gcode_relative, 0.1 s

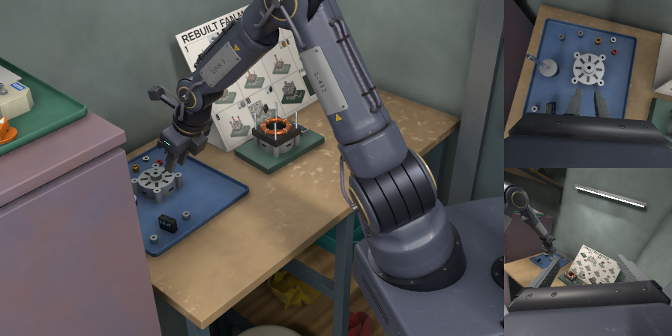R 349 -121 489, 55 83 -7, 78 -48 39, 110. L 451 504 99, 33 27 -90, 63 -77 0, 23. Base. Camera -668 588 857, 80 -18 -58, -25 -97 -5

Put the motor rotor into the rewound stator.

T1 G91 G1 X-0.1 Y0.4 Z0.1
T2 G91 G1 X-8.8 Y19.7 Z-0.8 A0.2 B-0.2 C0.8 S19.6
